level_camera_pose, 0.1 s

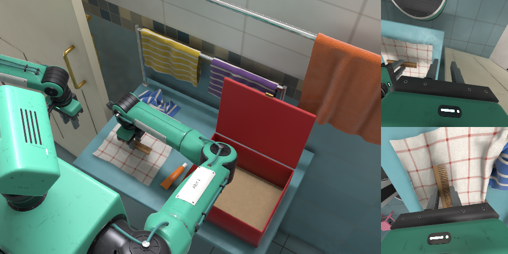R -218 1277 827, -1 100 0, 50 1 87, 27. L -421 1164 836, -1 100 -1, -85 -1 53, 33. Base. Camera 1328, -1 82 57, 100 1 0
R445819457499600500550501587027 L395791459499600499415499553033 B500500500

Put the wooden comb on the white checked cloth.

R445820456499600500549501587025
